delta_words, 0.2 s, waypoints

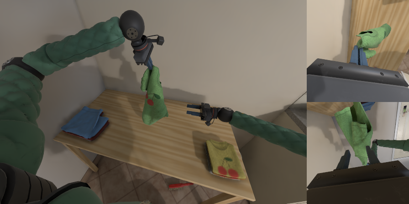R 222 479 478, -96 4 26, -26 0 -97, 48. L -14 229 541, 29 87 40, -30 48 -83, 2. Base. Camera 1556, 0 66 75, 100 0 0

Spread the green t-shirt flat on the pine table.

R right 0 L right 1 down 2 cw 8 tipleft 3 close 2 B500500500
